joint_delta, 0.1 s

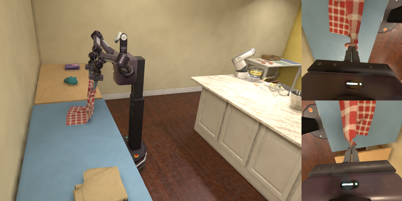R joints 142 32 -112 132 -67 28 99, 361 -90 1134, 16 0 -99, 99 0 16, 2. L joints 147 52 -119 139 -76 26 -98, 359 190 1132, 16 0 -99, -99 0 -16, 2. Torso joints 778. Base. Camera 615 1943 1846, -38 -82 -42, -92 38 8

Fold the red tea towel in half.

R489500498513507492513498 L492502492509506497506499
